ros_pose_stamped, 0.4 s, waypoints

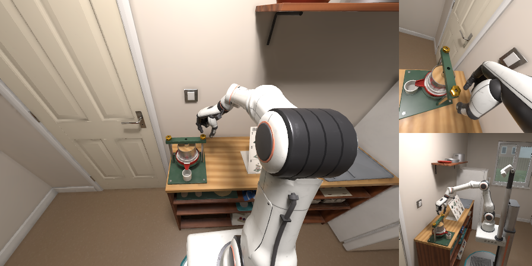R 629 56 252, -1 0 -100, 68 73 -1, 26, tips 21 32 176, 22 98 177, 9 62 105, -14 57 94, -30 55 85. Base. Camera 26 148 775, 75 -7 -65, -9 -100 0
pose: {position: {x: 0.6286, y: 0.0561, z: 0.2522}, orientation: {x: -0.366, y: -0.931, z: 0.003, w: 0.003}}
gripper: {position: 0.0259}
thumb: {thumb_x: 0.0210, thumb_y: 0.0324, thumb_z: 0.1763}
index: {index_x: 0.0216, index_y: 0.0976, index_z: 0.1773}
middle: {middle_x: 0.0089, middle_y: 0.0616, middle_z: 0.1052}
ring: {ring_x: -0.0137, ring_y: 0.0570, ring_z: 0.0938}
little: {little_x: -0.0300, little_y: 0.0552, little_z: 0.0851}
base: {forward: 0.0000, left: 0.0000, turn_left: 0.000}

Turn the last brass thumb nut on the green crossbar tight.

pose: {position: {x: 0.6169, y: 0.1013, z: 0.2529}, orientation: {x: -0.366, y: -0.931, z: 0.003, w: -0.002}}
gripper: {position: 0.0271}
thumb: {thumb_x: 0.0215, thumb_y: 0.0329, thumb_z: 0.1763}
index: {index_x: 0.0207, index_y: 0.0996, index_z: 0.1774}
middle: {middle_x: 0.0088, middle_y: 0.0617, middle_z: 0.1055}
ring: {ring_x: -0.0138, ring_y: 0.0571, ring_z: 0.0938}
little: {little_x: -0.0297, little_y: 0.0551, little_z: 0.0851}
base: {forward: 0.0000, left: 0.0000, turn_left: -0.001}
